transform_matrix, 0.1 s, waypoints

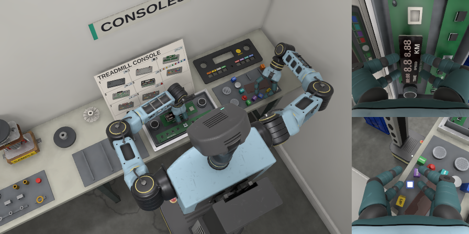R 320 -452 63, -36 56 -74, 85 53 -1, 30, tips 19 -23 131, 19 23 131, -19 23 131, -19 -23 131. L 419 -44 23, 0 0 -100, -100 -1 0, 37, tips 19 27 111, 19 -26 111, -19 -26 111, -19 26 111. Base. Camera -118 229 1435, 34 -17 -92, -45 -89 0
right matrix: -0.395 0.846 -0.360 0.320 0.632 0.534 0.562 -0.452 0.667 -0.005 -0.745 0.063; gripper: 0.030; thumb: 0.019 -0.023 0.131; index: 0.019 0.023 0.131; middle: -0.019 0.023 0.131; ring: -0.019 -0.023 0.131
left matrix: 0.007 -1.000 0.000 0.419 -1.000 -0.007 0.003 -0.044 -0.003 0.000 -1.000 0.023; gripper: 0.037; thumb: 0.019 0.027 0.111; index: 0.019 -0.026 0.111; middle: -0.019 -0.026 0.111; ring: -0.019 0.026 0.111
base: 0.000 0.000 0.000

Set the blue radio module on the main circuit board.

right matrix: -0.396 0.846 -0.358 0.320 0.633 0.534 0.560 -0.451 0.665 -0.005 -0.747 0.063; index: 0.019 0.024 0.131
left matrix: 0.007 -1.000 -0.002 0.415 -1.000 -0.007 0.001 -0.030 -0.001 0.002 -1.000 0.071; gripper: 0.038; index: 0.019 -0.027 0.111; middle: -0.019 -0.027 0.112; ring: -0.019 0.027 0.111
base: 0.001 0.000 0.000
